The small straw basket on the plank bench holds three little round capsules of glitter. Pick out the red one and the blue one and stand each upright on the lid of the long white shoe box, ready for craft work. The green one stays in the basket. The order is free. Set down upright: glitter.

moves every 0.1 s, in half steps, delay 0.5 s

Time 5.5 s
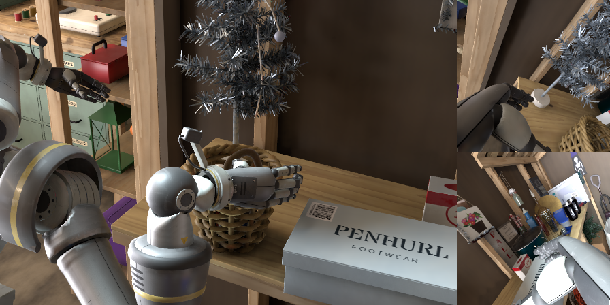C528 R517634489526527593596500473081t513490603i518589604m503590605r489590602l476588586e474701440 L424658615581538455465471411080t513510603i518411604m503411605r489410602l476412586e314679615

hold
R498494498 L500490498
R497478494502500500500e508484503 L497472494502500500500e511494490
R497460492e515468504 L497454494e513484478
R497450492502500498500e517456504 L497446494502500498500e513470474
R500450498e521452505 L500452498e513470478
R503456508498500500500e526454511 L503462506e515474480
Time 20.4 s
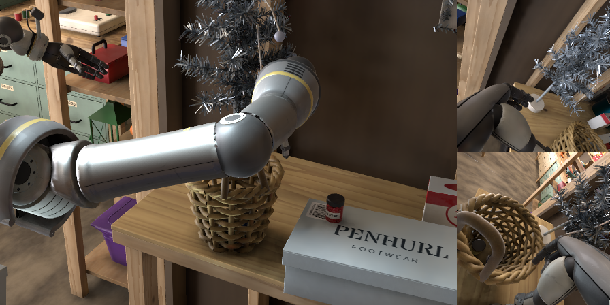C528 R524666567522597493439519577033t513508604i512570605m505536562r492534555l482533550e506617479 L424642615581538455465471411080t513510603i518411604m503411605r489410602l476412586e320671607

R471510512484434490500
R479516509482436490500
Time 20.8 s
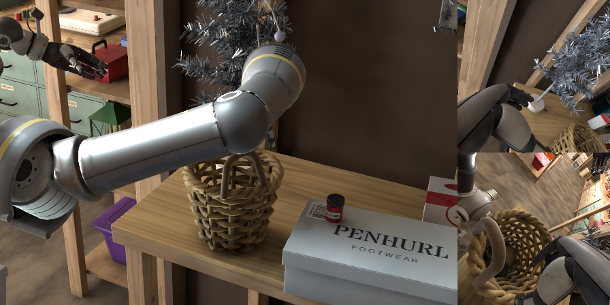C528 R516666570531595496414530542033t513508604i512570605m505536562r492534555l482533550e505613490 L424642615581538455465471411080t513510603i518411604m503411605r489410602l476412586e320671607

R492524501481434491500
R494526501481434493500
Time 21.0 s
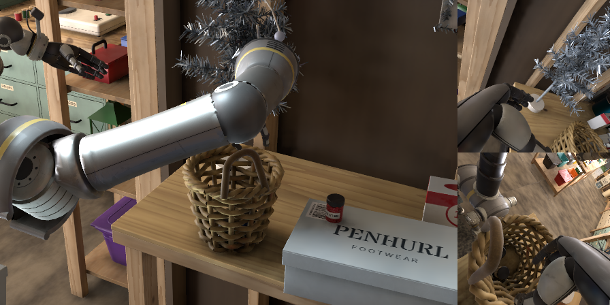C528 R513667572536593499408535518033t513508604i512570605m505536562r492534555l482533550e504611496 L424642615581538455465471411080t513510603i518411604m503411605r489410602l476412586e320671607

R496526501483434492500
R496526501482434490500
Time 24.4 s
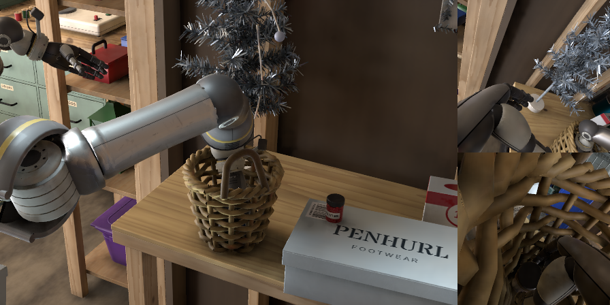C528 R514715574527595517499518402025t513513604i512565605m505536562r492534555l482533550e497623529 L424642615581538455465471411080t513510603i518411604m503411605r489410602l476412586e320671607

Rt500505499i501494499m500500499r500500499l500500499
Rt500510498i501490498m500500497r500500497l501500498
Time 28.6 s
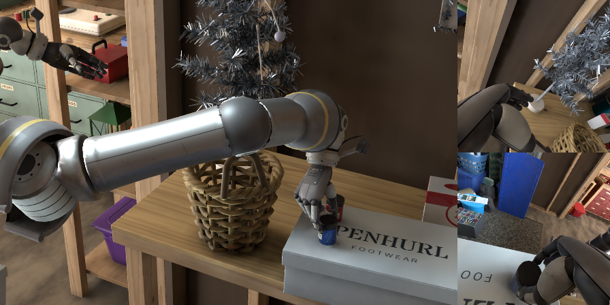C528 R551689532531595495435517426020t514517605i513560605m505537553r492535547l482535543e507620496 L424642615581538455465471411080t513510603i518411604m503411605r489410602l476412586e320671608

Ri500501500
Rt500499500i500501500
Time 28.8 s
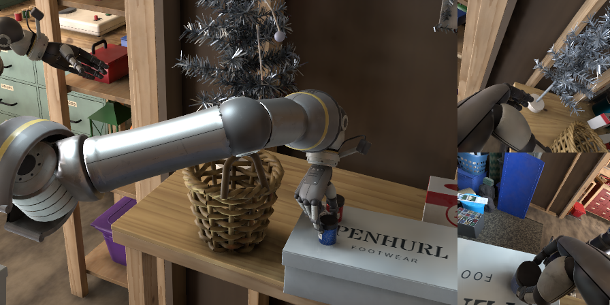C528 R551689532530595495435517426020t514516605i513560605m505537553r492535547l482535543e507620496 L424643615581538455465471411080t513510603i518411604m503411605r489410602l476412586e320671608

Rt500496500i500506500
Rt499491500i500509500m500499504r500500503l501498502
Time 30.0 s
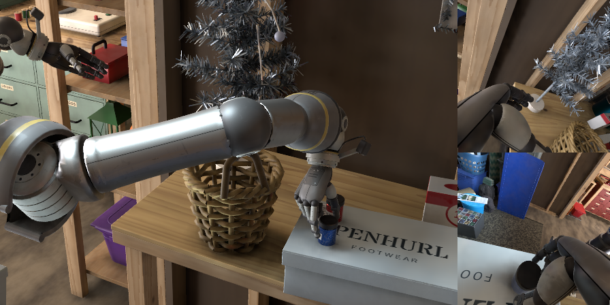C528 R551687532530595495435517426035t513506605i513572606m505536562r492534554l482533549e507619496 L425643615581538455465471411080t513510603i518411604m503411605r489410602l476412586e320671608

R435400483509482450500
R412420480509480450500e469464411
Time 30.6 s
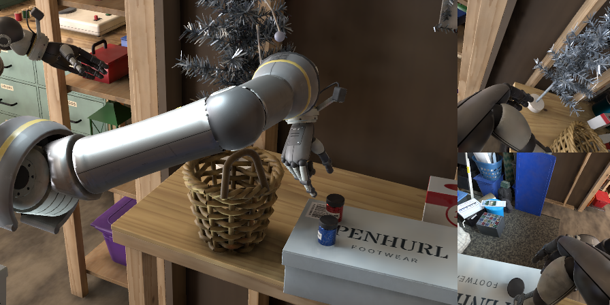C528 R542659530559581505452540422035t513507605i513572606m505536562r492534556l482533550e502608475 L424642615581538455464471411080t513510603i518411604m503411605r489410602l476412586e320671608

hold
hold
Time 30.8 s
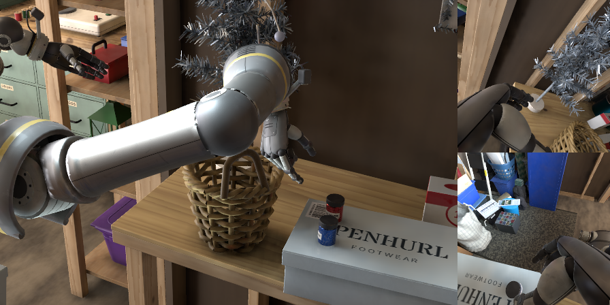C528 R531651527573568513468550420035t513507605i513572606m505536562r492534556l482533550e498602468 L424642615581538455464471411080t513510603i518411604m503411605r489410602l476412586e320671607

hold
hold
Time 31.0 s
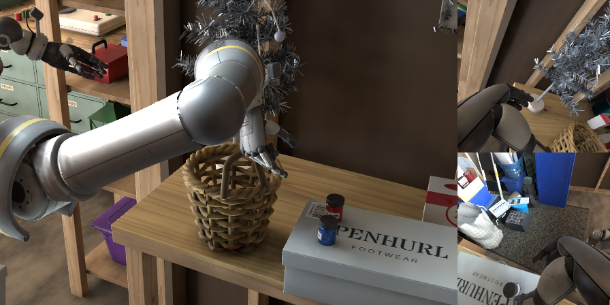C528 R526650526576564516473553419035t513507605i513572606m505536562r492534556l482533550e494597465 L424642615581538455464471411080t513510603i518411604m503411605r489410602l476412586e320671607

R500500500
hold
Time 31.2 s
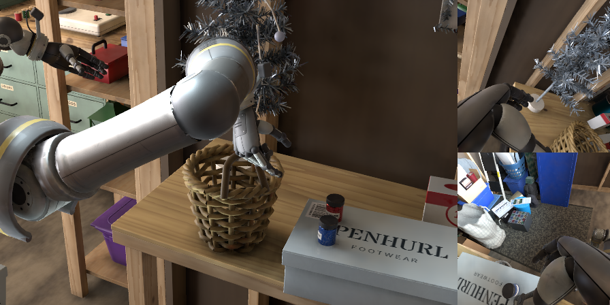C528 R526650526575564515472552419035t513507605i513572606m505536562r492534556l482533550e494596465 L425643615581538455465471411080t513510603i518411604m503411605r489410602l476412586e320671608

hold
hold
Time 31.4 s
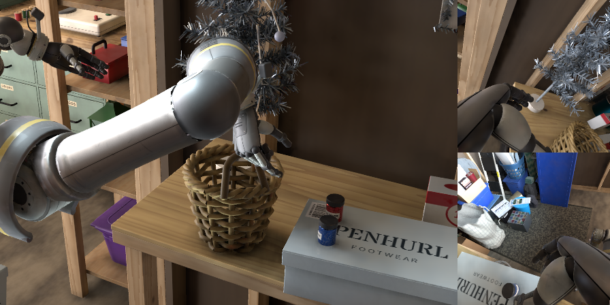C528 R526650526575564515472552419035t513507605i513572606m505536562r492534556l482533550e494596465 L424642615581538455465471411080t513510603i518411604m503411605r489410602l476412586e320671608

hold
hold
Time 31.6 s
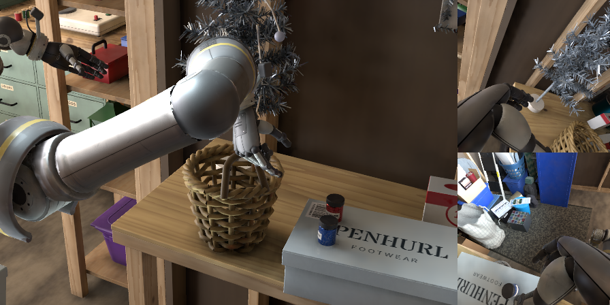C528 R526650526575564515472552419035t513507605i513572606m505536562r492534556l482533550e494596465 L424642615581538455465471411080t513510603i518411604m503411605r489410602l476412586e320671608

hold
hold
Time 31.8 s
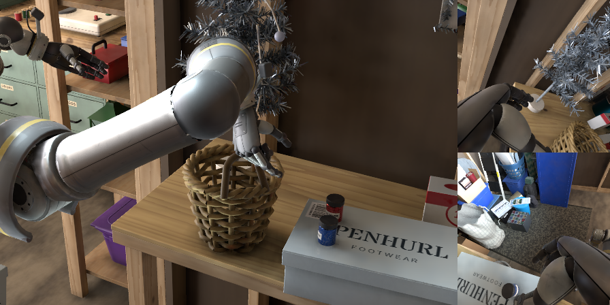C528 R526650526575564515472552419035t513507605i513572606m505536562r492534556l482533550e494596465 L424642615581538455465471411080t513510603i518411604m503411605r489410602l476412586e320671608

hold
hold
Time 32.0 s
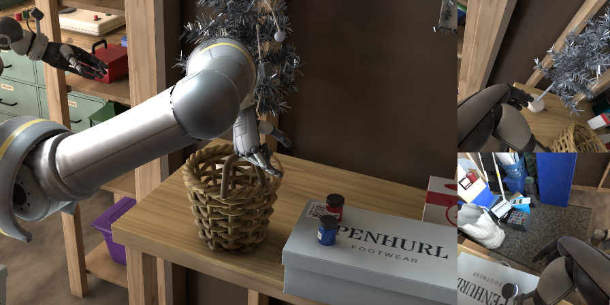C528 R526650526575564515472552419035t513507605i513572606m505536562r492534556l482533550e494596465 L424642615581538455465471411080t513510603i518411604m503411605r489410602l476412586e320671608

hold
hold
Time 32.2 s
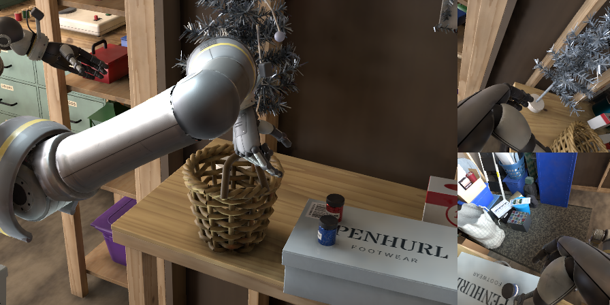C528 R526650526575564515472552419035t513507605i513572606m505536562r492534556l482533550e494596465 L424642615581538455465471411080t513510603i518411604m503411605r489410602l476412586e320671608

hold
hold
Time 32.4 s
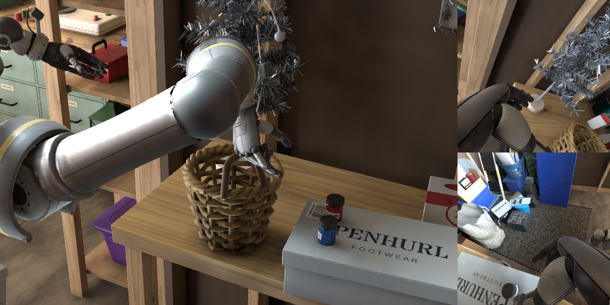C528 R526650526575564515472552419035t513507605i513572606m505536562r492534556l482533550e494596465 L424642615581538455465471411080t513510603i518411604m503411605r489410602l476412586e320671608

hold
hold
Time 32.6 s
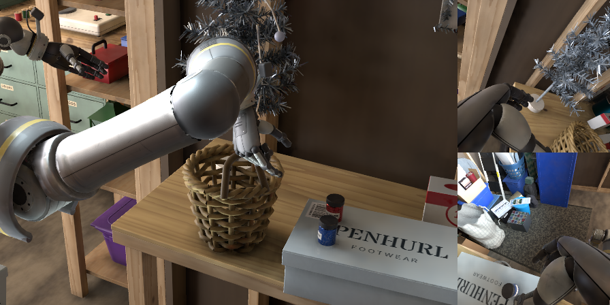C528 R526650526575564515472552419035t513507605i513572606m505536562r492534556l482533550e494596465 L424642615581538455465471411080t513510603i518411604m503411605r489410602l476412586e320671608

done
